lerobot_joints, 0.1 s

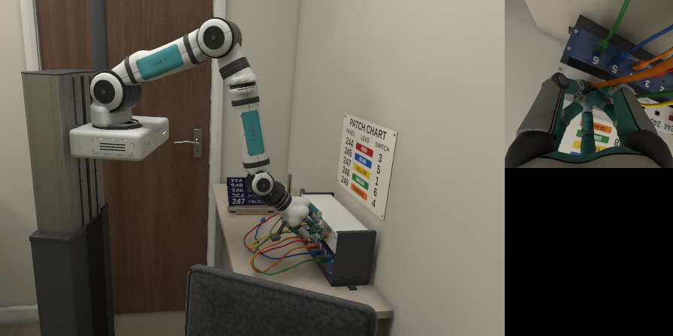R joints 12 57 109 -29 -39 -52, 688 -59 149, 76 15 -63, 14 91 38, 3, tips 0 -15 144, 12 6 142, 2 10 141, -1 -3 134, 14 1 123. Torso joints 868. Base. Camera 501 -1167 651, -2 96 -27, 100 4 5
{"j1.pos": 12.4, "j2.pos": 57.4, "j3.pos": 109.3, "j4.pos": -29.4, "j5.pos": -38.7, "j6.pos": -52.2, "grip.pos": 2, "thumb_x.pos": 0.0, "thumb_y.pos": -15.5, "thumb_z.pos": 143.6, "index_x.pos": 12.2, "index_y.pos": 5.9, "index_z.pos": 141.6, "middle_x.pos": 1.5, "middle_y.pos": 9.8, "middle_z.pos": 141.1, "ring_x.pos": -1.2, "ring_y.pos": -3.2, "ring_z.pos": 134.1, "little_x.pos": 14.3, "little_y.pos": 1.2, "little_z.pos": 122.5, "t1.pos": 868.1, "forward.pos": 0.0, "left.pos": 0.0, "turn_left.pos": 0.0}

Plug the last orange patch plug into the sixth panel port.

{"j1.pos": 12.0, "j2.pos": 58.1, "j3.pos": 107.4, "j4.pos": -29.3, "j5.pos": -38.4, "j6.pos": -51.7, "grip.pos": 7, "thumb_x.pos": 0.0, "thumb_y.pos": 7.2, "thumb_z.pos": 128.1, "index_x.pos": -18.2, "index_y.pos": 5.6, "index_z.pos": 117.8, "middle_x.pos": -10.5, "middle_y.pos": -14.4, "middle_z.pos": 119.6, "ring_x.pos": 8.4, "ring_y.pos": -12.0, "ring_z.pos": 122.6, "little_x.pos": 7.8, "little_y.pos": 3.2, "little_z.pos": 129.8, "t1.pos": 867.9, "forward.pos": 0.0, "left.pos": 0.0, "turn_left.pos": 0.0}
